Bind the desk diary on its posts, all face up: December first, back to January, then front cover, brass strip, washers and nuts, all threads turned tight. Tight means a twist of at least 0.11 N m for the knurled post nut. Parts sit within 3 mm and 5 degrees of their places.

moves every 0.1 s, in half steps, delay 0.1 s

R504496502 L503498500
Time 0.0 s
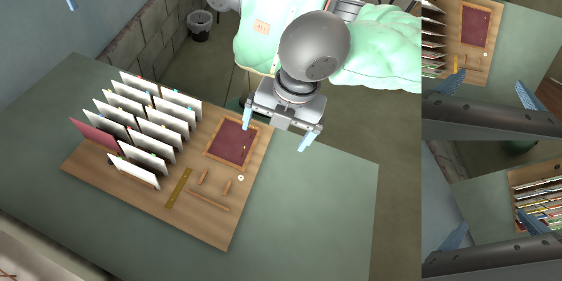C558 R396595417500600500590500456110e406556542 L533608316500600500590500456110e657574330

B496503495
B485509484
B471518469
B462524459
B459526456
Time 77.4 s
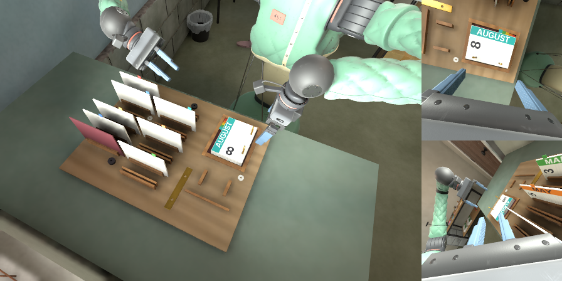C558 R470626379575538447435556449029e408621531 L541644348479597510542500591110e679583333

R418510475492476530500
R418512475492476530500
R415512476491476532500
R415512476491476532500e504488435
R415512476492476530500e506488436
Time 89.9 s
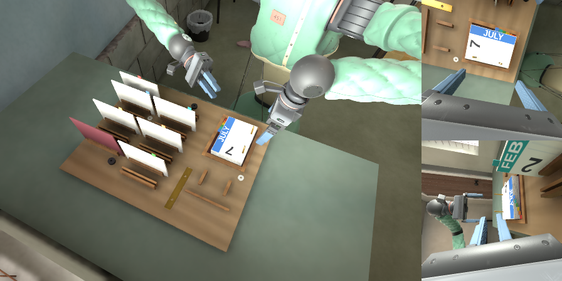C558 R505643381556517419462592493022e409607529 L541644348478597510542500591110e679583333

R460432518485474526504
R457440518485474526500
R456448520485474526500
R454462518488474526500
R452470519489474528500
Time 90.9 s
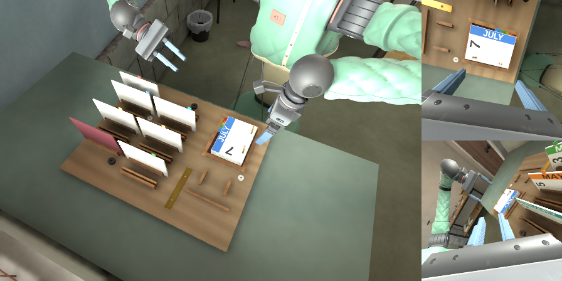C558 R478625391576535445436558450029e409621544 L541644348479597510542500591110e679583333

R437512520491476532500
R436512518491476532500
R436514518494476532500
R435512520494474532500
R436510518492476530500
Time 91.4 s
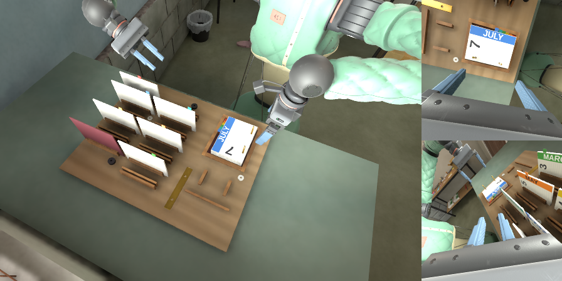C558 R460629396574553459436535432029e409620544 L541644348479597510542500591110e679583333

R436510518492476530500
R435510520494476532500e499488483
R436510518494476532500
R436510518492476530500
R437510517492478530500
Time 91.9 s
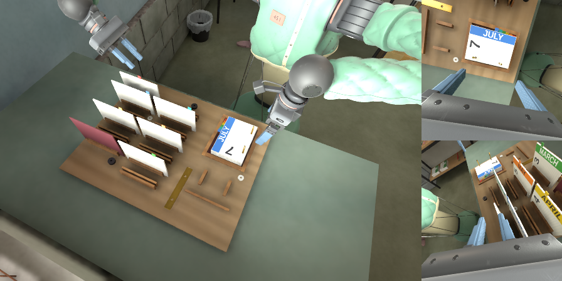C558 R440633401564571470448511415029e409618542 L541644348479597510542500591110e679583334

R444510515493480526500
R461506511494486519500
R478502507498492511500
hold
hold
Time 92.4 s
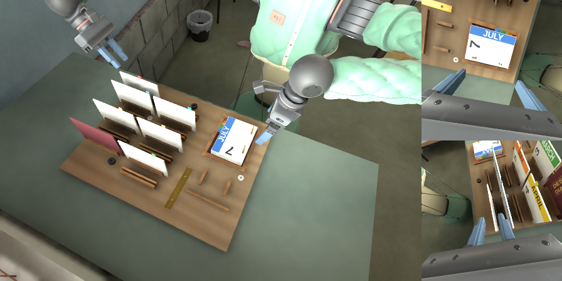C558 R430635404556579474457501410029e409617542 L541644348479597510542500591110e679583333

hold
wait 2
R506496500499500502500
hold
R506496500
hold
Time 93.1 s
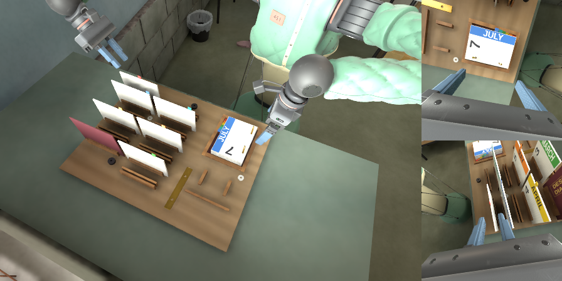C558 R431635404555579474457500410029e409617542 L541644348479597510542500591110e679583333

R503498500
R503500500
R503510500
R502524501e498506490
R502542501e499510492
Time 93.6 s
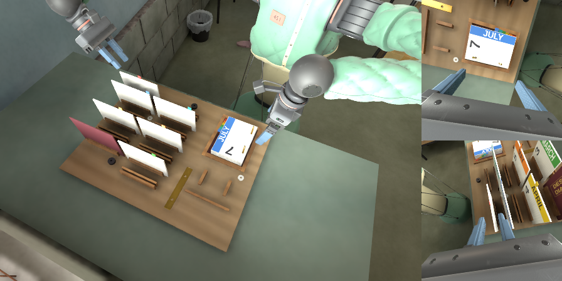C558 R431636404555579474457500410029e409618542 L541644348479597510542500591110e679583333

R502552501500500500500e498514493
R503550503
R503528500
R504520501
hold
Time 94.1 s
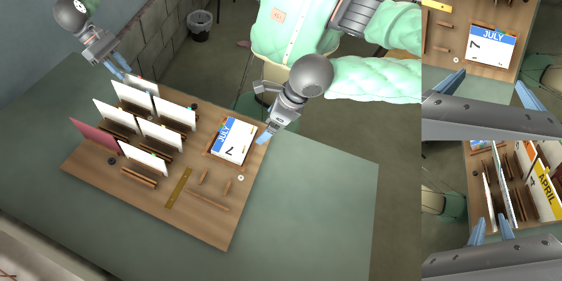C558 R431648404555579474457500410029e409620543 L541644348479597510542500591110e679582333

hold
R503496500500500500471
hold
hold
hold
hold
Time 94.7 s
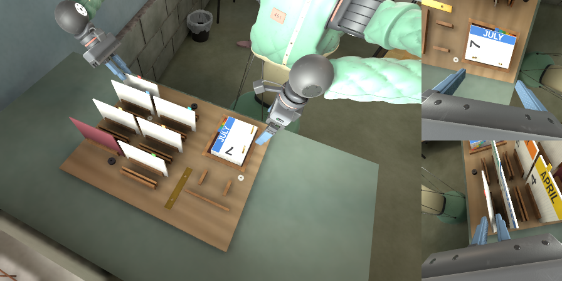C558 R431649404555579474457500410008e409621543 L541644348479597510542500591110e679582333

hold
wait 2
R503476503
R503454503
R503428500501502498500
R506410500504506493500
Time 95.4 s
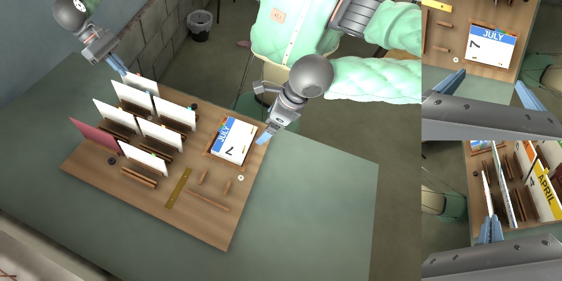C558 R431645404555579474457500410003e409620543 L541644348479597510542500591110e679582333

R508394499505510488500e498474475
R513386498503514484500e500466476
R525392493506518478500
R539404489510522474500
R550430483509522471500
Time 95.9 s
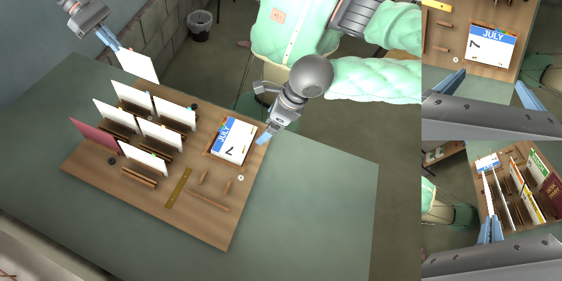C558 R433619403561573471449510415003e409612541 L541644348479597510542500591110e679582333

R557460481509524471500
R561488482511524470500
R564502482511524470500e498512499
R564512479509524471500e499514502
R565514477509524471500e498516499
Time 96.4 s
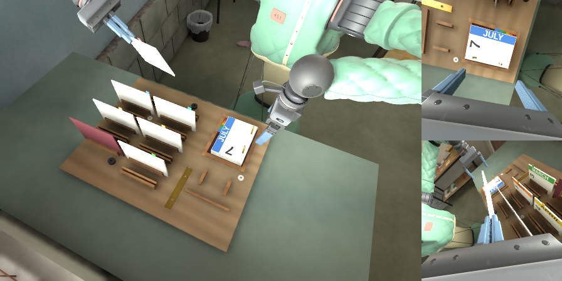C558 R449611397573557462437535431003e409613541 L541643348479597510542500591110e679582333

R567518479509524471500
R567516479509526471500
R564518479509526471500
R564516479511524470500
R564516479511524470500
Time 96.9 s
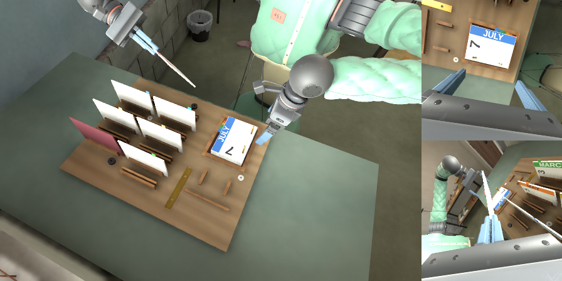C558 R464616392576543451435556449003e409616542 L541644348479597510542500591110e679582333

R562516478509524471500e498510493
R564516479509526471500e499506489
R561514479509524471500e498508487
R561518479509524471500e497508482
R561518479509524471500e498500475
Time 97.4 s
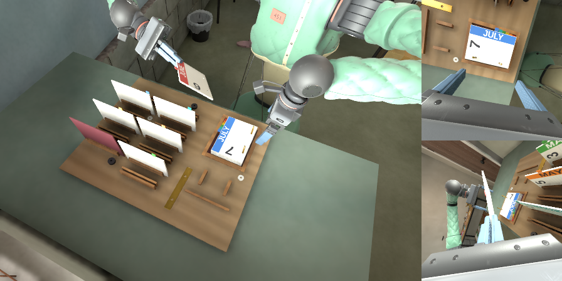C558 R481621386573527437444577469003e409618542 L541644348479597510542500591110e679582333

R564520476509524471500e498496466
R562524475509524471500
R566530473509524471500
R566538470509526471500
R569548467511526472500
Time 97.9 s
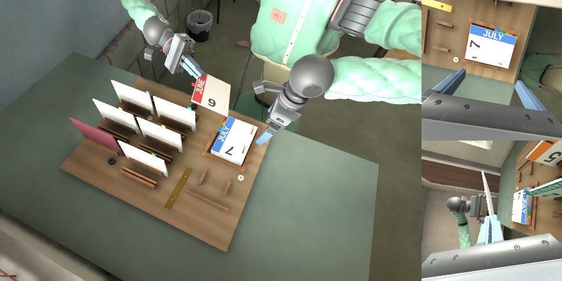C558 R497628379563515424463592488003e408615535 L541644348479597510542500591110e679582333

R569556464511524472500
R567564463510522474500
R560566462509520478500
R546552472506514484500
R531536482504508490500
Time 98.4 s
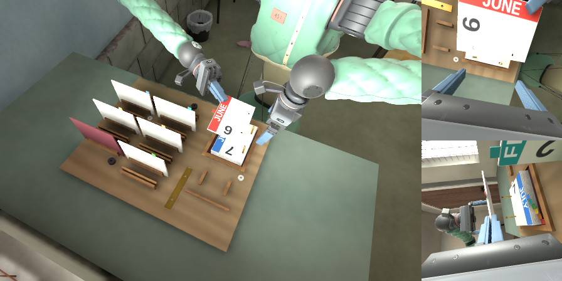C558 R514644369548509413485599502003e410608511 L541644348479597510542500591110e679582333

R515522495501504493500
R504514501500502497500
R500508503
R500504503
hold
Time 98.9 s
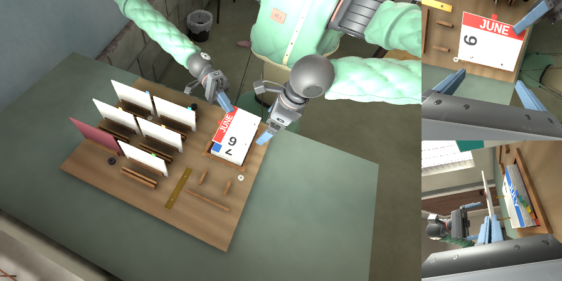C558 R518651366545508411491599505003e410613504 L541644348478597510542500591110e679582333

hold
hold
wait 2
R497498503
hold
hold
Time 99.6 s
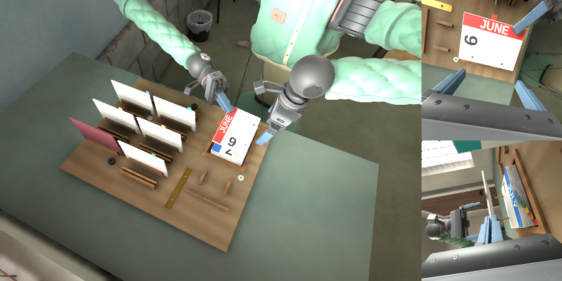C558 R518651366545508411491599505003e410614505 L541644348478597510542500591110e679582333

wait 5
R503498503
R503502503
R503506503
R500508503
R500508503
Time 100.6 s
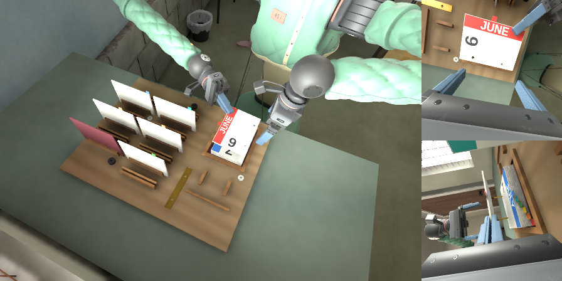C558 R518653367545508411491599505003e410615504 L541644348478597510542500591110e679582333

R500510503
R502508501
R502508501
R502508501
R502508501500500503500e501506493
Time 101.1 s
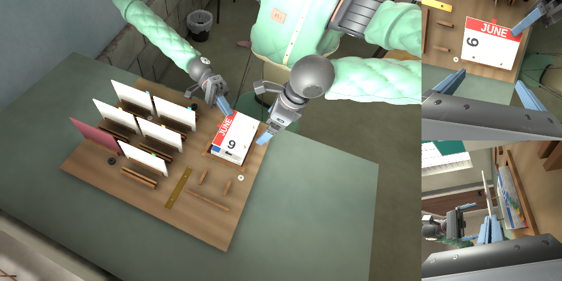C558 R518656367545508411491599505003e410618504 L541644348478597510542500591110e679582333

R502506501500500506500e502490489
R502504501502500507500
R502500501503500508500
R503506503505500507500
R502502501505500507500
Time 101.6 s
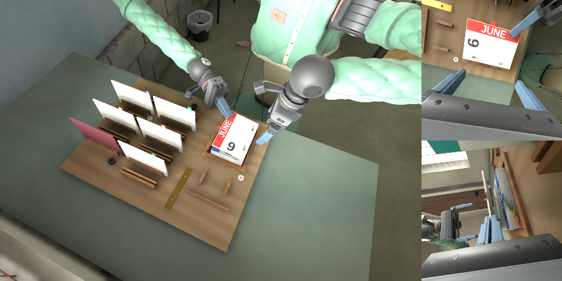C558 R518658366544512411486599507003e411613502 L541644348478597510542500591110e679582333

R502504501503500508500
R502502501503500508500
R502502501
R502498501500500503500
R500498503
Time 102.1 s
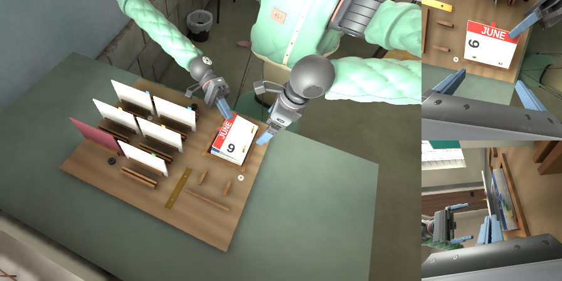C558 R518660366543518412480597510003e412606499 L541644348478597510542500591110e679582333

hold
hold
R502496501500500500513
hold
hold
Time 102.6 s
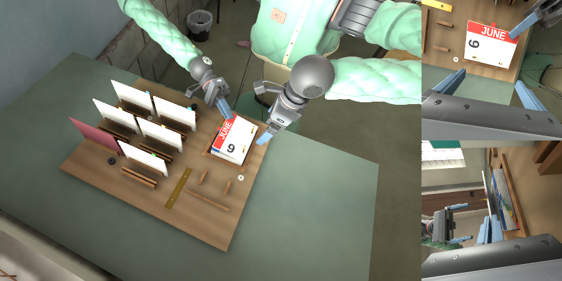C558 R518659366543518412479597510016e412605499 L541644348478597510542500591110e679582333

R500498503
R497496513
R489494528
R477490547
R468484560499498502500
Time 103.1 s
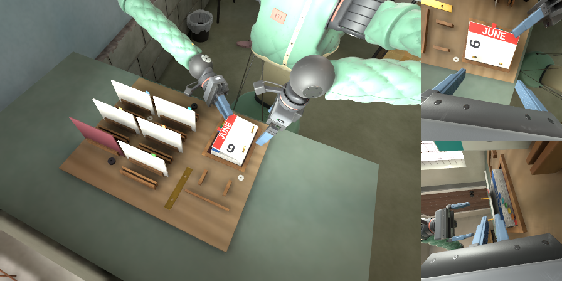C558 R517659370543518412480597510016e411605502 L541644348478597510542500591110e679582333

R464466559493492508503
R462442541488482516500
R465426525486476522504
R466420518485474526500
R466422515485474526503
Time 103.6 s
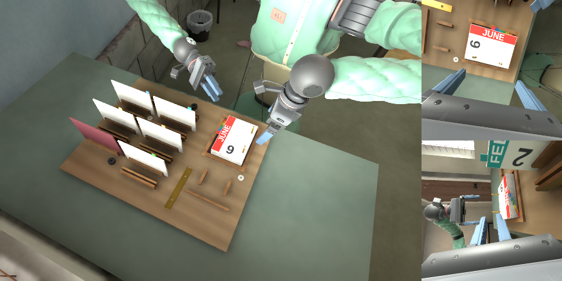C558 R507647381553517417467594498021e409606525 L541644348478597510542500591110e679582333

R464426514485474526500
R464436511485474526500
R462442507485474526500
R463452500486474528503
R464460495487474526500
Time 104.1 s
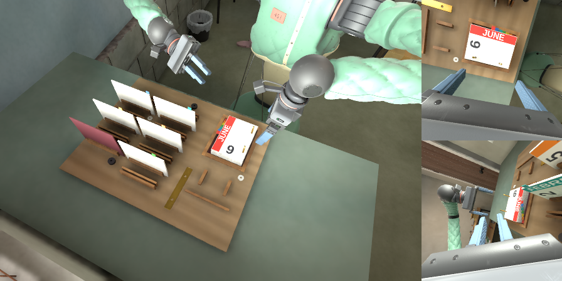C558 R497630383566521428447581475027e409614537 L541644348479597510542500591110e679582333

R465472491488474526500
R464482487489476528500
R462490480491476529500
R462498474492474530500
R461508471492476530500
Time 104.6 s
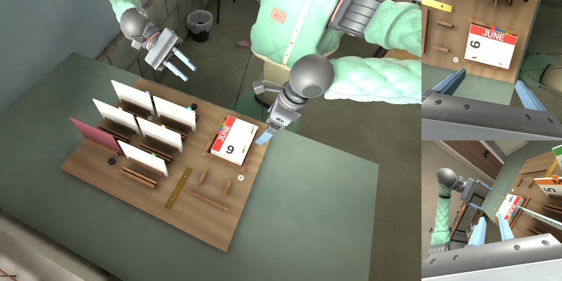C558 R486625379575533442437563455027e408617532 L541644348479597510542500591110e679582333

R460510470489476530500
R457512470491476532500
R460512470492476530500
R460510470492476530500
R459512471492476530500
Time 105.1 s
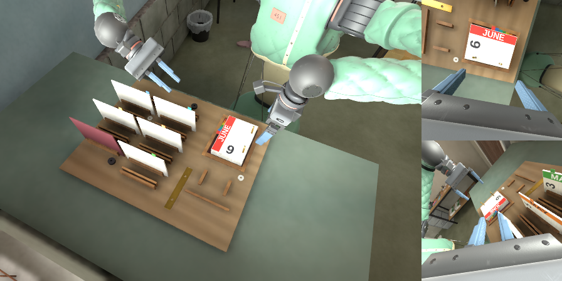C558 R475628371575550456435540435027e408617519 L541644348479597510542500591110e679582333

R457510470492476530500
R455512469492476530500
R455510469491476532500e510484440
R458510469491476532500e512480441
R457510470492476530500
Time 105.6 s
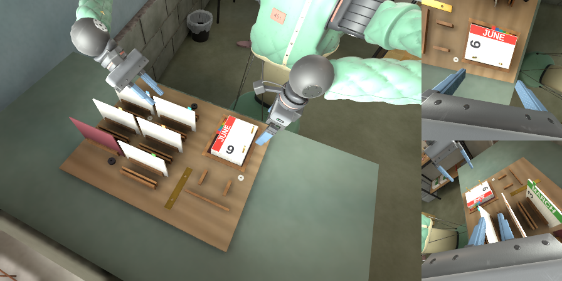C558 R461632362566569468445515418027e410612504 L541644348479597510542500591110e679582333

R457512470493478529500
R463508475493482526500
R473504482494486519500
R484500491497490513500
hold
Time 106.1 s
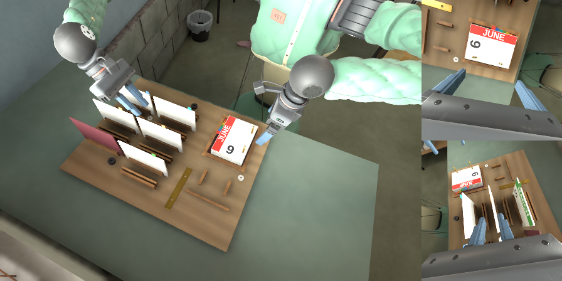C558 R453635355556579474457501410027e413609495 L541644348479597510542500591110e679582333

hold
hold
R502498501
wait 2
R502500501
hold
R502498501
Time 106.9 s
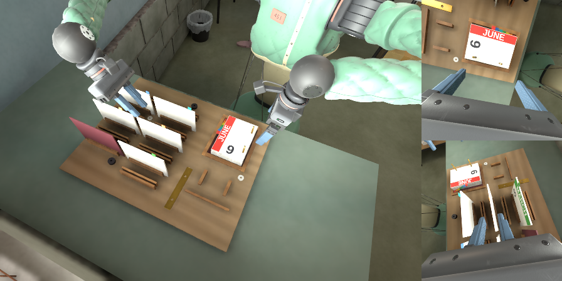C558 R453635355555580475458500409027e413609495 L541644348479597510542500591110e679582333

hold
hold
R502510501
R502526501
R500544503
R500552503
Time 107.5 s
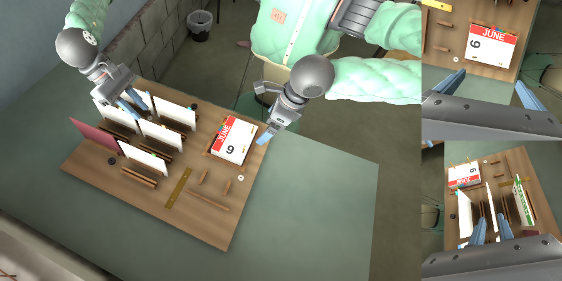C558 R453639355555580475458500409027e413611495 L541644348478597510542500591110e679582333

R500546503e501524490
R502532501498502499500e501514493
R502514501e501514493
Re502512489
hold
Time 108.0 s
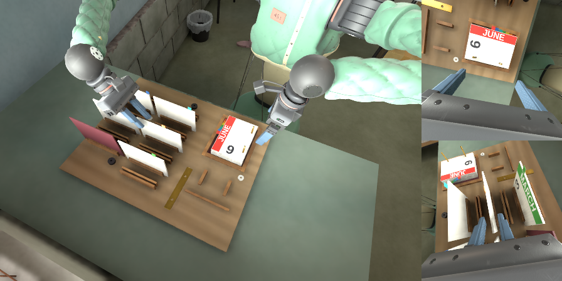C558 R453649355555579474457500410027e412615496 L541643348478597510542500591110e679582333

R500498503500500500473
hold
hold
hold
hold
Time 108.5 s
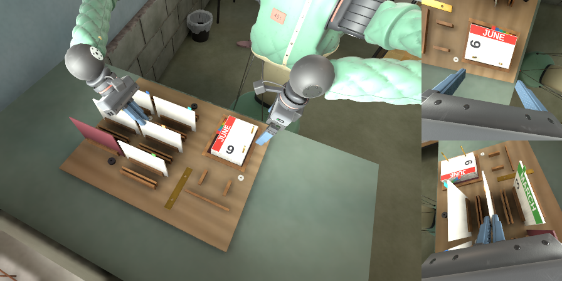C558 R453649355555579474457500410003e412615496 L541644348479597510542500591110e679582333

hold
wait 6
R502476501
R502454501
R503428503501502498500
R503410503502506494500e507472480
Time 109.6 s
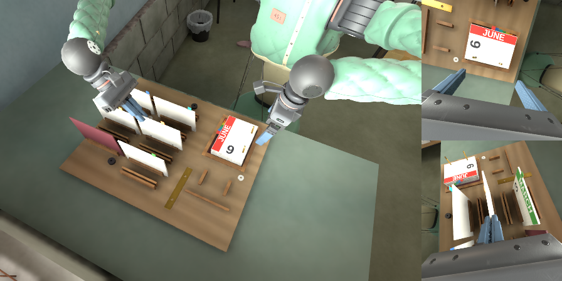C558 R453643355555579474457500410003e412614496 L541644348479597510542500591110e679582333

R505394504503510487500e507464483
R510388504505512483500
R517392507507516480500
R525408511508520475500
R532434515509524471500
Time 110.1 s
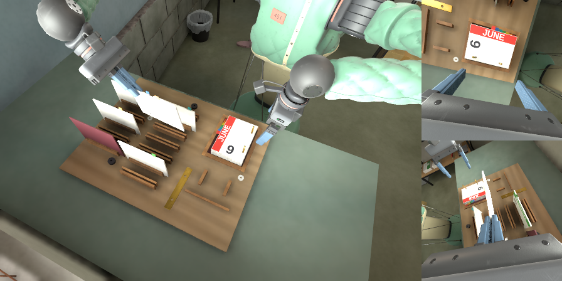C558 R455616356563572471447512416003e413604495 L541644348478597510542500591110e679582333

R538460517511524470500
R544486520511524470500
R545502521509524468500e491524529
R544512520508524470500
R545516521509526471500
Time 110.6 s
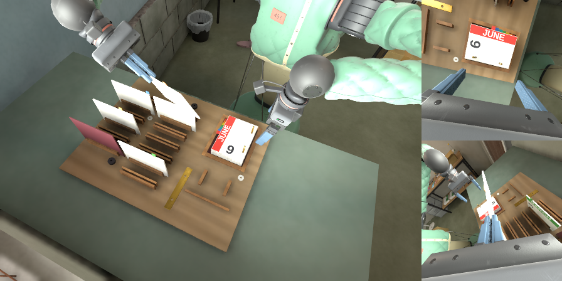C558 R466610360573557462436535431003e411606503 L541644348478597510542500591110e679582333

R545518521509524471500
R545516521509524471500
R544516520509524471500
R545516521511524470500
R542516521511524470500
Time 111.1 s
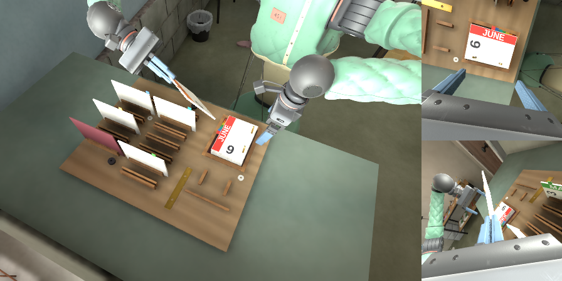C558 R478616365576541449435558451003e409612514 L541644348479597510542500591110e679582333

R542518521509524471500
R544516520509524471500
R544516520509524471500e499510523
R542516521509524471500e500502521
R541518520509524471500
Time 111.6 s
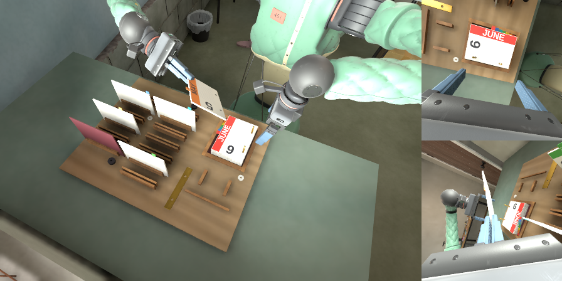C558 R490621371571525434447580473003e408615526 L541644348479597510542500591110e679582333

R542522519509524471500
R546524514509524471500
R547530510511522472500
R551538502511522472500
R555546495511524472500
